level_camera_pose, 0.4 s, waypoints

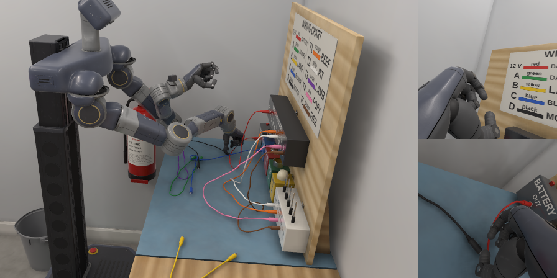R 144 759 1564, 0 100 0, 54 0 84, 10, tips 18 29 106, 18 65 108, 6 44 74, -10 40 66, -21 39 59. L 65 402 1465, 99 15 -2, -12 73 -67, 11, tips 18 -28 106, 18 -65 108, 6 -43 74, -10 -40 66, -21 -39 60. Base. Camera 786, 3 41 91, 100 -7 0
R536690641500600500554500584010t500500500i500500500m500500500r500500500l500500500 L516600616599515498488573433011t500500500i500500500m500500500r500500500l500500500 B500500500

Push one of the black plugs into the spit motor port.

R536697641500600500554500584011m499500500l500501500 L516601616599515498488573433011t500500501r500500501l501500500
